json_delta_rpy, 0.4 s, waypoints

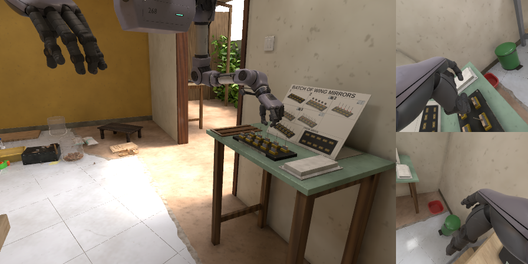R 455 -447 374, -8 16 -98, 93 37 -1, 96, tips 15 -12 123, 26 105 124, 5 106 125, -16 106 122, -40 102 103. L 411 269 118, 15 -1 -99, -92 36 -14, 18, tips 16 -24 108, 23 -70 110, 5 -44 74, -11 -40 66, -27 -38 59. Base. Camera 914 -556 384, -72 62 -30, 65 76 1

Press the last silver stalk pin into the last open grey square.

{"right": {"position": {"x": -1.1, "y": -0.9, "z": -0.5}, "rotation": {"roll": -0.3, "pitch": -0.1, "yaw": -0.4}, "thumb": {"thumb_x": 0.0, "thumb_y": 0.1, "thumb_z": 0.0}}, "left": {"position": {"x": -27.2, "y": -28.6, "z": 22.3}, "rotation": {"roll": -0.5, "pitch": 1.0, "yaw": -0.1}, "grip": 0.26, "thumb": {"thumb_x": 0.0, "thumb_y": 3.8, "thumb_z": 1.0}, "index": {"index_x": 0.4, "index_y": -3.1, "index_z": 0.0}, "middle": {"middle_x": 0.0, "middle_y": 0.0, "middle_z": 0.1}, "ring": {"ring_x": -0.1, "ring_y": -0.5, "ring_z": -0.1}, "little": {"little_x": 0.0, "little_y": 0.1, "little_z": -0.1}}, "base": {"forward": -0.5, "left": 0.0, "turn_left": 0.0}}
